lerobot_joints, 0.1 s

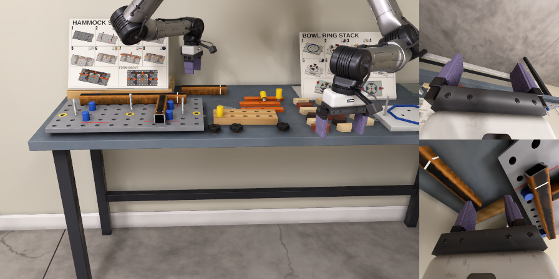R joints -25 40 -122 106 -42 -86 -109, -313 -207 142, 0 0 -100, 82 -57 0, 56. L joints 35 17 -61 94 38 -97 59, 446 49 180, 0 0 -100, 0 -100 0, 94. Torso joints 612. Base. Camera 1278 -462 593, -88 18 -44, 20 98 0
{"right_j1.pos": -25.1, "right_j2.pos": 39.8, "right_j3.pos": -121.8, "right_j4.pos": 105.7, "right_j5.pos": -42.0, "right_j6.pos": -86.2, "right_j7.pos": -108.8, "right_grip.pos": 60, "left_j1.pos": 34.8, "left_j2.pos": 17.2, "left_j3.pos": -60.8, "left_j4.pos": 93.7, "left_j5.pos": 38.5, "left_j6.pos": -96.7, "left_j7.pos": 59.0, "left_grip.pos": 100, "t1.pos": 612.5, "forward.pos": 0.0, "left.pos": 0.0, "turn_left.pos": 0.0}

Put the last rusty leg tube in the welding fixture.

{"right_j1.pos": -27.3, "right_j2.pos": 34.2, "right_j3.pos": -123.5, "right_j4.pos": 100.0, "right_j5.pos": -41.3, "right_j6.pos": -88.3, "right_j7.pos": -115.9, "right_grip.pos": 60, "left_j1.pos": 34.8, "left_j2.pos": 17.2, "left_j3.pos": -60.8, "left_j4.pos": 93.7, "left_j5.pos": 38.4, "left_j6.pos": -96.7, "left_j7.pos": 59.0, "left_grip.pos": 100, "t1.pos": 612.5, "forward.pos": 0.1, "left.pos": 0.1, "turn_left.pos": 0.0}
